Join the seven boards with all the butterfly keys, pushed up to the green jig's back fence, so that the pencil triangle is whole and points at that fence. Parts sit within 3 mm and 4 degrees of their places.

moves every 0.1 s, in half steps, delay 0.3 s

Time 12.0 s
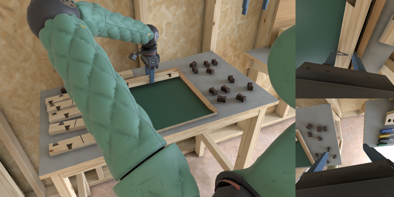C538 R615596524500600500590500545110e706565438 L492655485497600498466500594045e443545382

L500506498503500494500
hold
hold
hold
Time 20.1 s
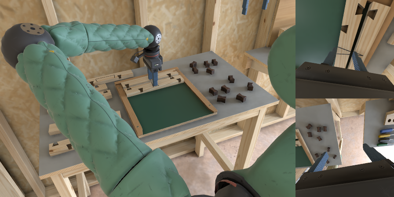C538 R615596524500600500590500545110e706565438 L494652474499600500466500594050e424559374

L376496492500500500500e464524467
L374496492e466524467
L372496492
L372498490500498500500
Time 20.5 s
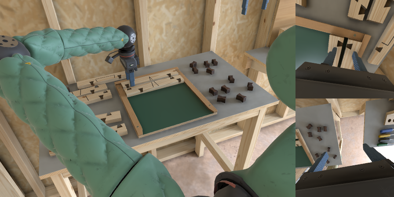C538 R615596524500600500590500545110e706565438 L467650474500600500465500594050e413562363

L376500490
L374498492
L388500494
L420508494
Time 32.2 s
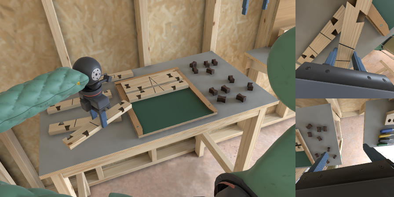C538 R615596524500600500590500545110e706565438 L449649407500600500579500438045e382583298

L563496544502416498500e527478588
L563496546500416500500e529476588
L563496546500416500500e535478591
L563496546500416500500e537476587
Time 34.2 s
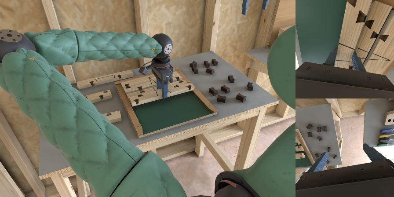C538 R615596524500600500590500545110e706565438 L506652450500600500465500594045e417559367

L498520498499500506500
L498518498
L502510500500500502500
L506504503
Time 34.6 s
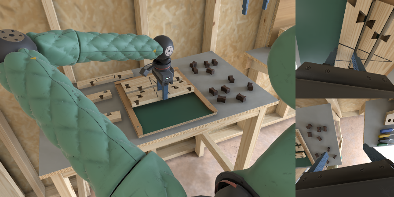C538 R615596524500600500590500545110e706565438 L506654450498600499465500594045e418559367

L503504506502500496500
L499506510503500492500
L495504511
L494500513
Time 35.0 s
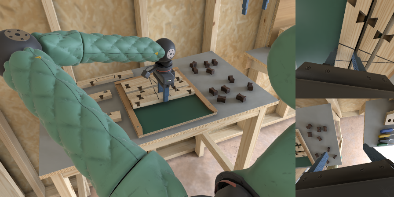C538 R615596524500600500590500545110e706565438 L506657451497600499465500594045e420560370

hold
hold
hold
L500496500502498500510
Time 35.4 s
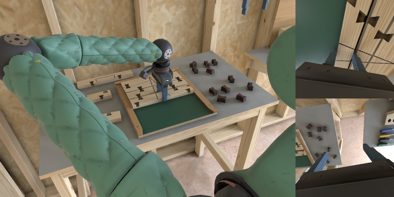C538 R615596524500600500590500545110e706565438 L505658453500600500466500594045e419563370

L500496500502500498505
L500494498500500498500
L498490498
L498476498
L494460497502506500500
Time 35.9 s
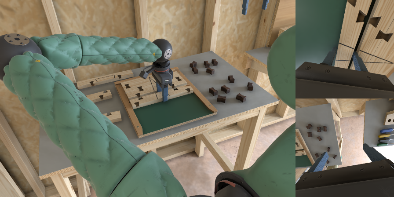C538 R615596524500600500590500545110e706565438 L506658454500600500466500594049e418563370

L468460496500532500500
L438474496500560500506
L420490498500576500500e463534471
L416496497500580500500e466530469
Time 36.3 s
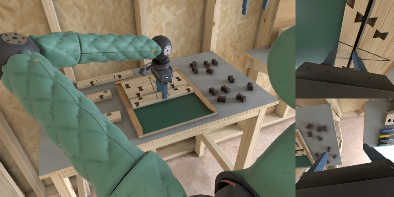C538 R615596524500600500590500545110e706565438 L505653454500600501467500594050e418561368

L417496500500582500500
L420496498500582502500
L418498498500584502500
L418498498500584500500
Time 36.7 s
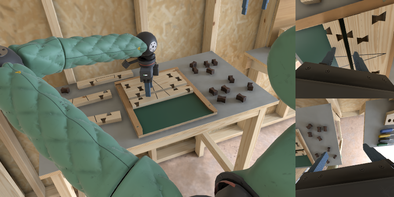C538 R615596524500600500590500545110e706565438 L490650454501600500518500598056e409565359

L418498498500582500500e475528473
L415498499502580500500
L415496499502582500500
L418498498500582500500
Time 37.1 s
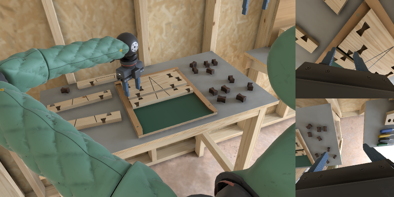C538 R615596524500600500590500545110e706565438 L472650454500600500572500569056e401573351

L418498498500584502500
L418498498500584500500e486522482
L420496498500582500500e488518482
L416496497502582500500e488520482
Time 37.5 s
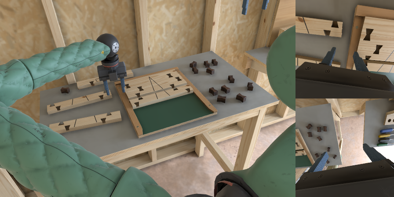C538 R615596524500600500590500545110e706565438 L454650454500600500599500515056e395578343

L415498499502584500500
L417498500500582500500
L420500498500580502500
L426500499502576502500
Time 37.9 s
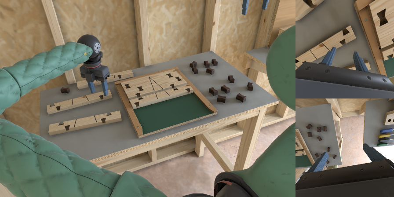C538 R615596524500600500590500545110e706565438 L436650455500600500589500455056e391582336

L446510497500556500500
L466518498500534500500e501514508
L486514498500516500500
hold
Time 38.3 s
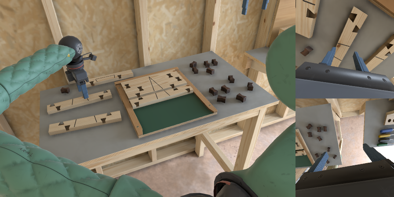C538 R615596524500600500590500545110e706565438 L420650455500600500554500416056e389586331

hold
hold
L500512498
L500526498502498500500
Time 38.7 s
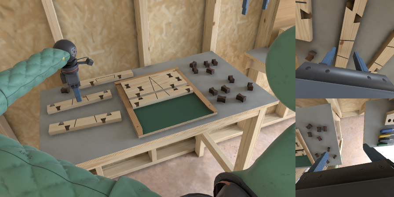C538 R615596524500600500590500545110e706566438 L414654455500600500534500406056e388587331

L498532498
L499530496500500500460
L501518496500500500460
L500504498500500500460
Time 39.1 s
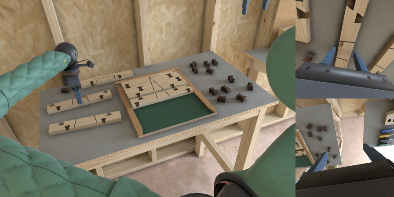C538 R615596524500600500590500545110e706565438 L414657455500600500534500406056e388589331

L500496498500500500460
L500494498500500500490
L500476498500500500490
L504456497500500500490
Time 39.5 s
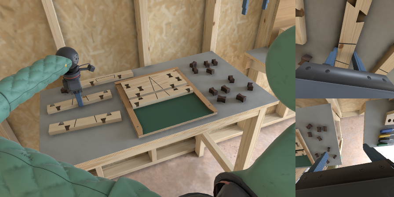C538 R615596524500600500590500545110e706566438 L414661455500600500534500406045e388591331

L533440492
L566438486e510472515
L599458482e513476524
L620482479e514488532
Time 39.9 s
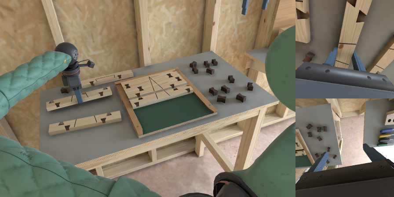C538 R615596524500600500590500545110e706566438 L416655455500600500534500406045e388589331

L628498476e515496538
L628498478e519490543
L626498478
L626496478
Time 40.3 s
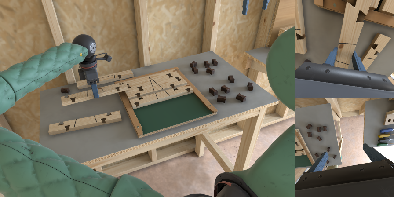C538 R616596524500600500590500545110e706566438 L438648451499600500534500406045e390584333

L628496478
L630498476e532490563
L630498476e538486567
L628496478e543488572
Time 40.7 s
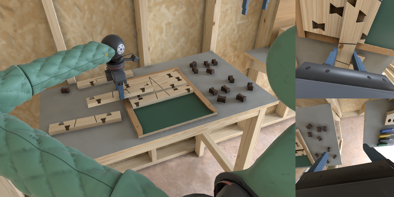C538 R615596524500600500590500545110e706565438 L465648447499600500534500406045e394581341

L626498478e547492575
L616500478e547494571
L583508484
L550514488
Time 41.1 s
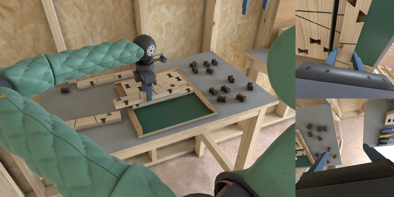C538 R615596524500600500590500545110e706565438 L494649442499600500534500406045e401577354

L519510492
L502502496
hold
hold
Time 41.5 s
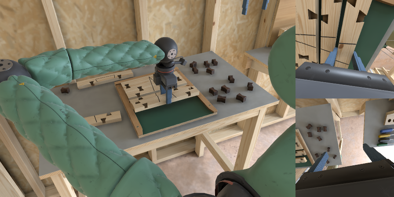C538 R615596524500600500590500545110e706565438 L509651439500600500534500406045e409576364

L500506498502500502500
L499514496499500506500
L499520496499500506500
L498518498499500504500
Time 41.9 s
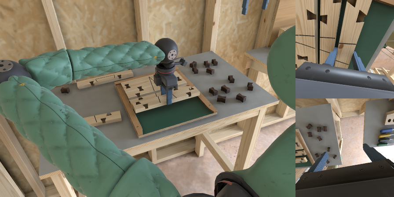C538 R615596524500600500590500545110e706565438 L509651439500600500534500406045e409576365

L502510500
L506502503
L503504506502500496500
L499508510503500492500
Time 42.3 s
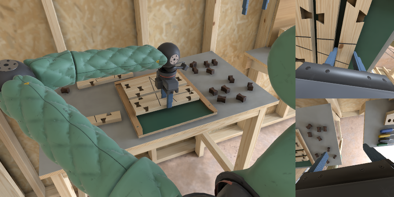C538 R615596524500600500590500545110e706565438 L509656439496600499534501406045e410577367

L496504514
L494500513
L497498508
L500498502
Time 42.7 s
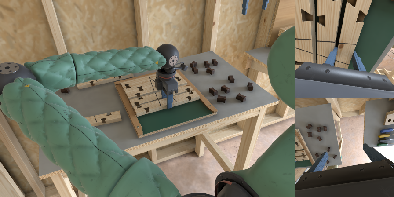C538 R615596524500600500590500545110e706565438 L510658441499600500534500406045e410579367

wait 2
L502496498502498500510
L502494498502498500505
hold
L500490500
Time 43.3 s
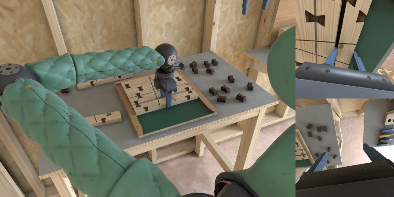C538 R615596524500600500590500545110e706565438 L509658443499600500534500406045e410580368

L498476498500500498500
L491460495e499486494
L454462482500502500500e476490465
L411472470500504500506e454500434
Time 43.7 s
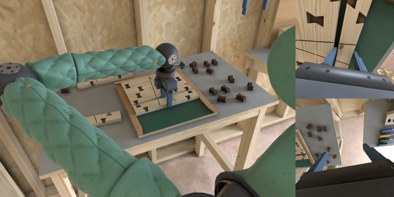C538 R615596524500600500590500545110e706565438 L509657443499600501535501406050e410580368

L384486463500504500500e440514414
L374492462500504500500e441518408
L376500462500506500500e447522409
L380500462500506500500e455524412
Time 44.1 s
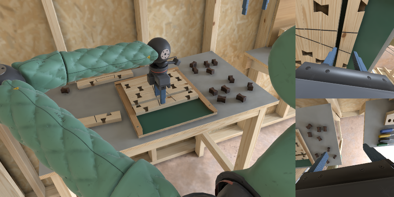C538 R615596524500600500590500545110e706565438 L503651441500600501534501406050e404577358

L380498462500504500500e459522410
L378496462500504502500e465522413
L374496462500504502500e469520411
L378498462500506500500e476524420
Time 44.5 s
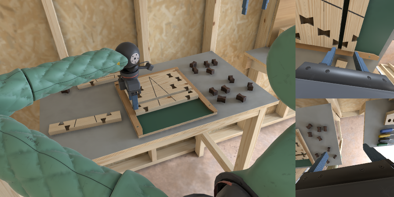C538 R615596524500600500590500545110e706565438 L473650433500600501529501404056e392581336

L380498462e480522423
L387500465500504500500e484522433
L422510476e491518461
L457520486500502502500
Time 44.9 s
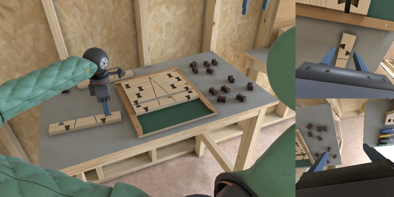C538 R615596524500600500590500545110e706565438 L450650426500600501527501404056e384585315

L483514494
L496504498
hold
hold
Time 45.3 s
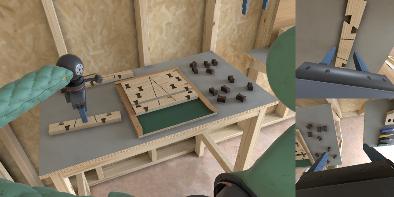C538 R615595524500600500590500545110e706565438 L429653420500600501524501403056e382588303

L500512498
L500526498
L500534498
L500530498498500500460
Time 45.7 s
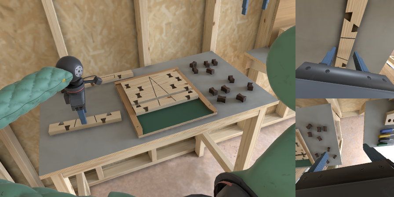C538 R615596524500600500590500545110e706565438 L428654420500600501524501403056e381589302

L501518496500500500460
L501504496500500500460
L501498496500500500460
L500494498500500500490
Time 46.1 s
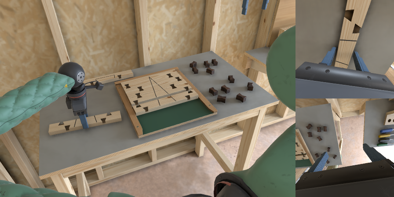C538 R615596524500600500590500545110e706565438 L428660420500600500524500403056e381591303

L498476498500500500490
L504454499500500500490
L538440503e507472525
L576438506500498500500e511466544
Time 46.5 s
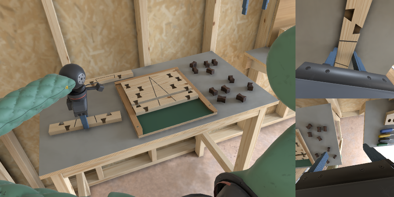C538 R615596524500600500590500545110e706565438 L429661420500600500524500403045e381592303

L606458509500496500500e516472567
L625482514500494500500e519482585
L631498515500494500500e524480594
L633500513500496498500e528482596
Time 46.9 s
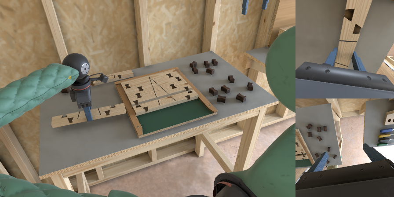C538 R615595524500600500590500545110e706565438 L436650421500600500524500403045e382586307

L632496511500496498500e534482599
L632496509500494498500e541482604
L634496511502494498500
L629498513502496500500
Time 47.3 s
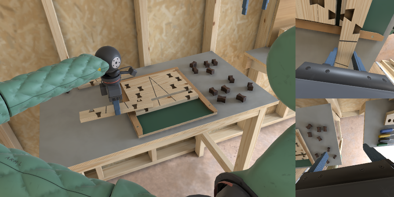C538 R615596524500600500590500545110e706565438 L464649424499600500528500404045e387581324

L625498512500496500500e559488608
L624498510500496498500e565486605
L590506507500496498500
L552516503
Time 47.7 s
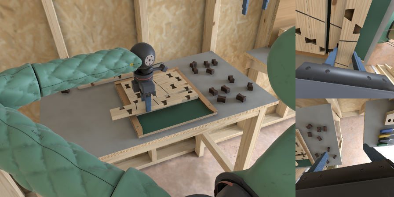C538 R615596524500600500590500545110e706565438 L493649427499600500532500405045e397577346

L520512499
L502502496
hold
hold
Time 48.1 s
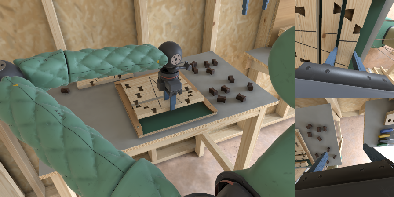C538 R615596524500600500590500545110e706565438 L513651429500600500534500406045e408575362

L500506498499500504500
L500516498499500506500
L500520498497500506500
L499518496
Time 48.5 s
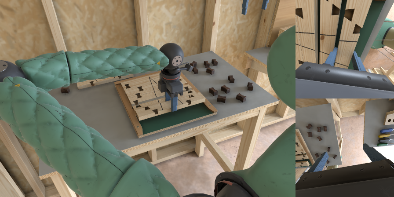C538 R615595524500600500590500545110e706565438 L513651428500600500534500406045e408575362

L500510498500498502500
L504504502
L505504509502500496500
L501506510503502492500
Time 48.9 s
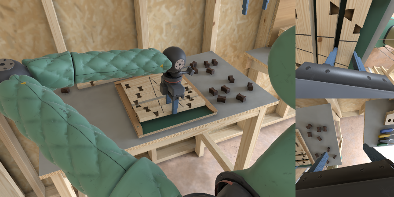C538 R615596524500600500590500545110e706565438 L514655429497600498534500406045e409576365

L496504514
L494500515
hold
hold
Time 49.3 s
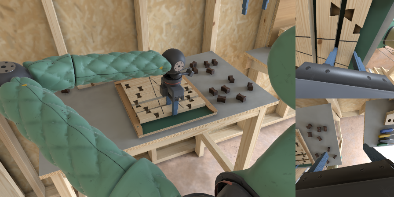C538 R615596524500600500589500545110e706565438 L514658430499600499534500406045e409578365

hold
L502496500502498498510
L502496500500498498505
L502494500
L502490500
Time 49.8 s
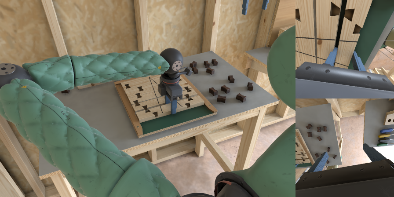C538 R615596524500600500590500545110e706565438 L513658432499600500534500406045e409579366

L502474500e504488501
L498458504502494498500
L473460521502468498500
L447474540502440500506
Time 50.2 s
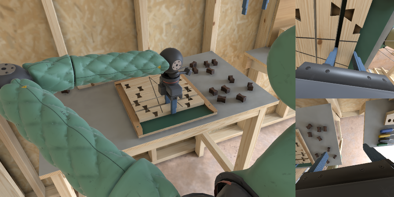C538 R615596524500600500590500545110e706565438 L513658432499600499534499406045e409579366

L431486554500424500500e493494489
L428494557500418500500
L428496557502418500500
L430496558502418500500
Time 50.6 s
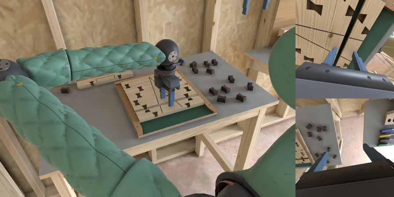C538 R616596524500600500590500544110e706565438 L510651436500600500549500413050e408575363

L428496557502418500500e503500504
L428498557500418500500e507498509
L430496558500418500500
L428498557502418502500
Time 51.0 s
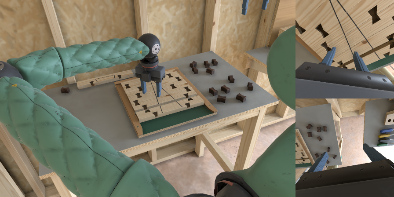C538 R615596524500600500590500545110e706565438 L495650449500600500590500456056e406574360

L428498557502418502500
L428498555500420500500
L428496555500418500500e519500527
L428496557502418502500
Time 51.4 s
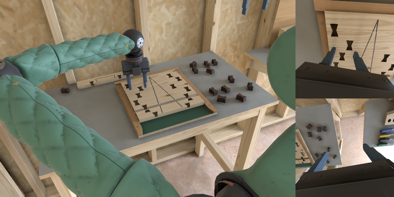C538 R615596524500600500590500545110e706565438 L477650464500600500597500524056e407573360

L430496558502418502500
L430498558502418500500
L430498556502420500500
L428498557500418500500
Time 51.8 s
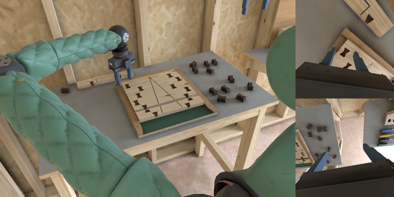C538 R615596524500600500590500545110e706565438 L464650475500600499571500570056e409572363

L430496556500420500500
L437500550502426502500e536514549
L453510536502446502500
L473516521502470502500
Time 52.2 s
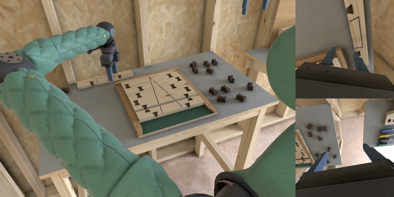C538 R615596524500600500590500545110e706565438 L447650490501600499510500600056e413573368

L487514506500486500500
hold
hold
hold
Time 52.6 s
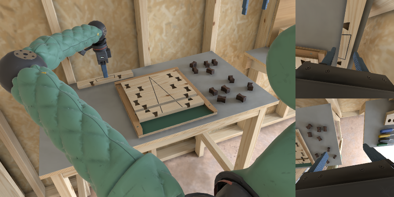C538 R615596524500600500590500545110e706565438 L437652498500600500471500596056e417575374

hold
hold
L498512498
L498528498
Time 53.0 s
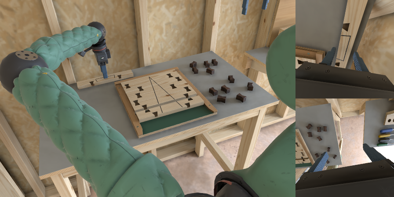C538 R615596524500600500590500545110e706565438 L436653499500600500467500594056e417575374

L498534498
L501528496502500502460
L501516496502500502460
L501502496500500500460
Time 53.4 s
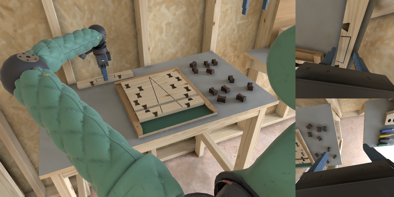C538 R615596524500600500590500545110e706565438 L436658499500600500467501595056e417577375

L498496498500500498460
L498496498500500500490
L498498498500500500490
L500492498500500500490
